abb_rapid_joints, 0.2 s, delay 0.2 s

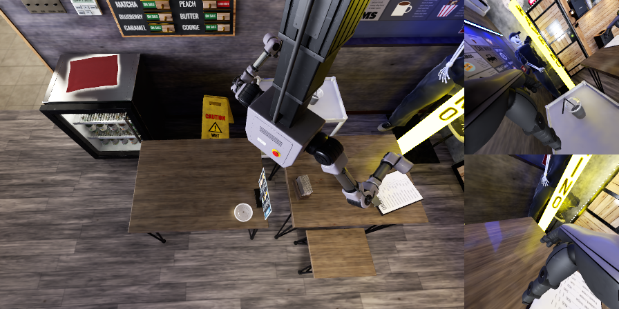R joints 4 47 91 47 -55 17, 518 -533 862, 8 18 -98, 97 -23 3, 96, tips 15 -12 123, 26 105 124, 5 106 125, -16 106 122, -40 102 103. L joints 29 36 109 70 -80 -21, 579 301 1084, 27 -26 -93, -66 66 -37, 96, tips 15 13 123, 26 -105 125, 5 -106 126, -16 -107 122, -40 -102 103. Torso joints 450. Base. Camera -606 -231 2200, 34 29 -90, 68 -73 2
T_ROB_R: MoveAbsJ [4.4,47.1,90.6,47.1,-54.6,17.1], vmax, fine, tool0;
T_ROB_R: g_MoveTo 96.0;
T_ROB_R: Set_thumb [15.0,-12.1,123.1];
T_ROB_R: Set_index [25.9,105.5,124.4];
T_ROB_R: Set_middle [5.0,106.4,125.3];
T_ROB_R: Set_ring [-16.1,106.2,121.7];
T_ROB_R: Set_little [-39.7,102.0,103.2];
T_ROB_L: MoveAbsJ [29.5,35.9,109.4,70.4,-79.9,-20.8], vmax, fine, tool0;
T_ROB_L: g_MoveTo 96.0;
T_ROB_L: Set_thumb [15.0,12.6,122.9];
T_ROB_L: Set_index [25.9,-105.2,124.5];
T_ROB_L: Set_middle [5.0,-105.9,125.7];
T_ROB_L: Set_ring [-16.2,-106.9,122.1];
T_ROB_L: Set_little [-39.6,-101.7,103.4];
Set_torso [450.3];
Set_base [0.0,0.0,0.0];

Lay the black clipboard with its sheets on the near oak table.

T_ROB_R: MoveAbsJ [5.6,43.1,85.5,45.6,-52.1,12.7], vmax, fine, tool0;
T_ROB_R: Set_thumb [15.0,-12.0,123.1];
T_ROB_R: Set_index [25.9,105.4,124.4];
T_ROB_R: Set_ring [-16.1,106.2,121.8];
T_ROB_L: MoveAbsJ [29.5,35.8,109.4,70.4,-80.0,-20.8], vmax, fine, tool0;
T_ROB_L: Set_thumb [14.4,13.1,123.0];
T_ROB_L: Set_index [25.7,-105.1,124.6];
T_ROB_L: Set_middle [5.0,-106.1,125.7];
T_ROB_L: Set_ring [-16.5,-106.8,122.2];
T_ROB_L: Set_little [-39.8,-101.3,103.7];
Set_base [0.0,-0.1,0.0];
